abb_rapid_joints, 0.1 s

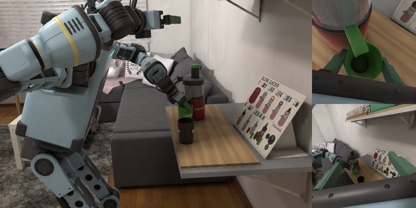R joints 100 112 -49 136 -11 34 -55, 330 -274 1316, 54 84 -7, 84 -54 8, 110. L joints 90 61 -101 122 -156 76 102, 483 325 848, 58 25 -77, 39 -92 0, 78. Torso joints 451. Base. Camera 286 -1223 1356, 2 95 -30, 100 -4 -4
T_ROB_R: MoveAbsJ [100.3,111.6,-49.3,136.3,-10.8,34.0,-54.8], vmax, fine, tool0;
T_ROB_R: g_MoveTo 110.0;
T_ROB_L: MoveAbsJ [90.4,60.6,-100.7,122.5,-156.1,76.4,101.8], vmax, fine, tool0;
T_ROB_L: g_MoveTo 78.0;
Set_torso [451.0];
Set_base [0.0,0.0,0.0];

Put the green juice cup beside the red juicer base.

T_ROB_L: MoveAbsJ [90.4,60.6,-100.7,122.5,-156.1,76.5,101.8], vmax, fine, tool0;
T_ROB_L: g_MoveTo 97.0;
